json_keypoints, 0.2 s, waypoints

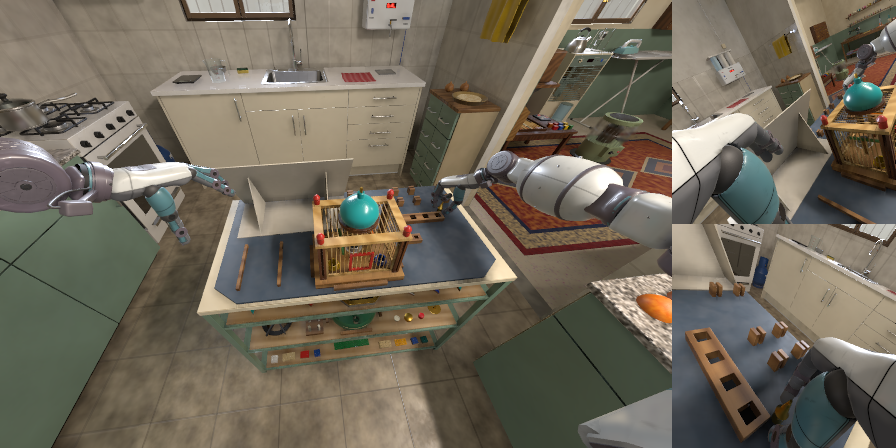R 767 -588 33, -6 14 -99, 92 39 0, 17, tips 22 32 153, 23 84 155, 8 55 93. L 646 181 279, 8 -28 -96, -72 65 -25, 119, tips 21 14 152, 30 -129 154, 5 -130 155. Base. Head -14 46. Camera 209 -19 628, 68 -16 -72, -24 -97 0
{"right": {"points": [774.7, -604.7, 151.2, 750.1, -595.0, 32.8, 783.9, -580.6, 32.6], "thumb": [21.5, 32.2, 153.1], "index": [22.8, 83.9, 155.1], "middle": [8.3, 54.6, 92.8]}, "left": {"points": [635.8, 215.0, 393.4, 595.9, 226.3, 261.0, 695.4, 135.9, 296.3], "thumb": [21.1, 14.1, 151.7], "index": [29.8, -129.4, 153.6], "middle": [5.4, -129.8, 154.8]}, "base": [0.0, 0.0, 0.000], "head": [-0.238, 0.798]}

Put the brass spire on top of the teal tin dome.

{"right": {"points": [774.6, -604.8, 150.3, 753.5, -593.6, 31.8, 780.2, -582.2, 31.7], "thumb": [21.5, 37.1, 153.2], "index": [23.5, 78.6, 155.1], "middle": [8.2, 54.8, 92.6]}, "left": {"points": [636.0, 214.8, 393.3, 596.0, 226.2, 260.9, 695.5, 135.8, 296.1], "thumb": [21.0, 13.4, 152.3], "index": [29.7, -128.7, 153.6], "middle": [5.3, -129.5, 154.7]}, "base": [0.1, -0.1, 0.000]}
